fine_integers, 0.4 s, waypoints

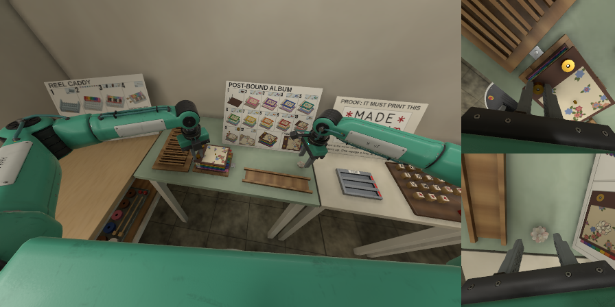R 564 -296 852, 1 0 -100, 99 15 1, 52. L 537 169 882, 0 0 -100, 51 -86 0, 18. Camera 132 4 1392, 64 4 -77, 6 -100 0
56418,-29615,85194,20410,23779,59,5163,53710,16950,88163,-30294,-8281,43,1776

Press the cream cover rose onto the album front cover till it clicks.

56462,-29632,84845,20412,23774,56,5163,53716,16924,88183,-30499,-7492,-8,14
